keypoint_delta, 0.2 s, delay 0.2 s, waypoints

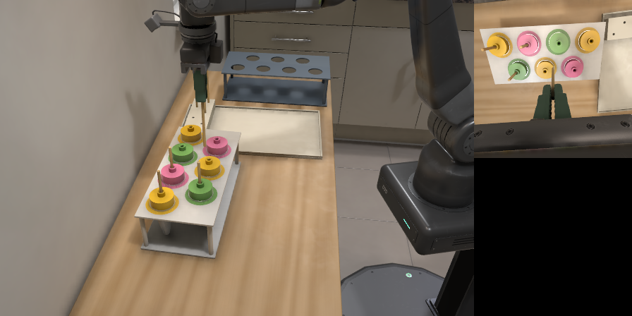R -75 460 834, 0 100 0, 14 0 99, 4. Base. Camera 737, 0 60 80, 100 1 0

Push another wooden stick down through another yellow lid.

R504501477500499503499500494 B501500500
